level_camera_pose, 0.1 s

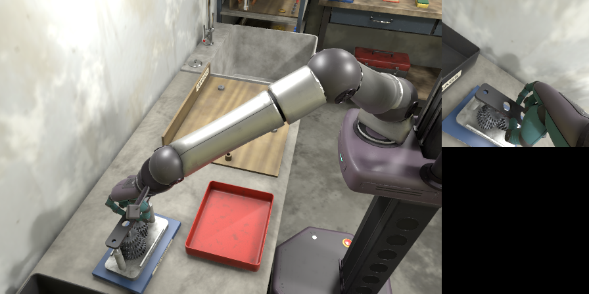R -207 697 498, 0 100 0, -94 0 34, 18, tips 17 24 107, 18 68 108, 7 45 62, -10 43 56, -22 42 51. Base. Camera 1697, 1 68 73, 100 -1 0
R448674374500600500406500534018t500500500i500500500m500500500r500500500l500500500 B500500500

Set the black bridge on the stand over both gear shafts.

R448675374500600500406500535003t500507497i501491496r500499500l501500500
